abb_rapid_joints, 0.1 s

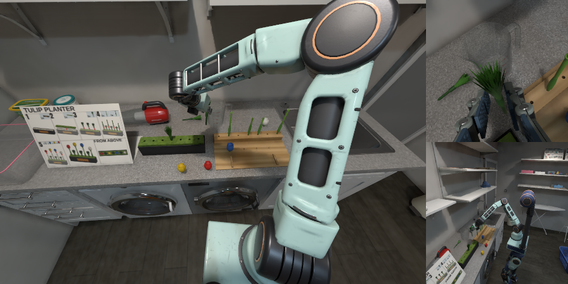R joints 13 36 66 110 97 -64 107, 556 224 215, 62 -16 -77, -26 -97 0, 24. Torso joints 430. Base. Camera -4 142 652, 64 6 -77, 9 -100 0
MoveAbsJ [13.3,35.7,66.5,109.9,96.8,-64.4,106.6], vmax, fine, tool0;
g_MoveTo 24.3;
Set_torso [430.0];
Set_base [0.0,0.0,0.0];

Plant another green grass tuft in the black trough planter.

MoveAbsJ [12.6,31.8,68.4,118.7,90.2,-61.0,112.8], vmax, fine, tool0;
g_MoveTo 9.9;
